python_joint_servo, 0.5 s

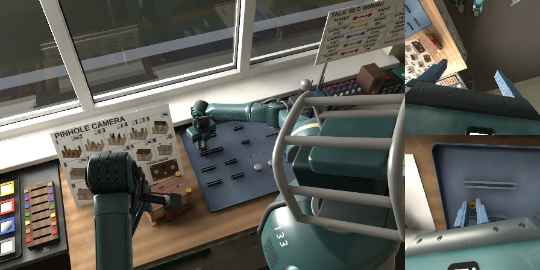R joints 33 51 -41 58 -118 73 36, 460 -494 24, 1 0 -100, -63 -77 0, 17. L joints 122 34 -79 93 -60 115 -112, 391 146 566, 0 0 -100, 0 100 0, 110. Torso joints 499. Base. Camera 172 393 1226, 19 -60 -77, -96 -28 -2
right.servo_j([0.571, 0.882, -0.708, 1.019, -2.063, 1.267, 0.632])
right.gripper.move(0.017)
left.servo_j([2.122, 0.601, -1.382, 1.627, -1.042, 2.011, -1.949])
left.gripper.move(0.110)
torso.move(0.499)
base.move(0.000, 0.000, 0.000)

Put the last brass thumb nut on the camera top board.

right.servo_j([0.468, 1.105, -0.685, 1.484, -1.979, 1.372, 0.640])
right.gripper.move(0.000)
